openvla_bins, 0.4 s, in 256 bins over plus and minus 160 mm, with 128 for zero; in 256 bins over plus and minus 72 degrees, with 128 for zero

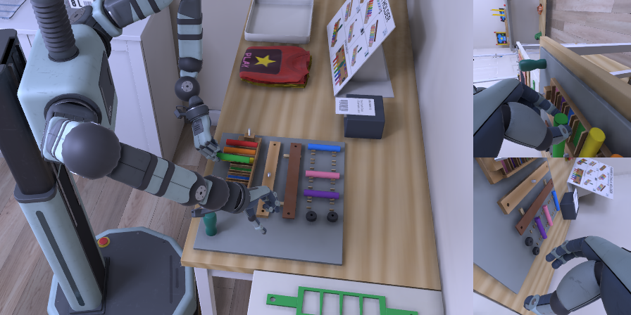R 72 139 1223, 51 74 43, 42 -65 63, 51, tips 13 8 105, 20 71 105, 5 71 105, -8 34 56. L -52 -6 1497, 62 62 48, 18 -71 68, 6, tips 13 -25 104, 13 -50 105, 5 -38 52, -8 -36 47. Base. Camera 1908, -4 -70 -71

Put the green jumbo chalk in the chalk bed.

128 128 128 128 128 128 163 128 128 128 128 128 128 128 128 128 128 128 128 126 131 130 128 128 128 0 128 128 128 128 128 128 128 128 128 128 128 128 128 128 128
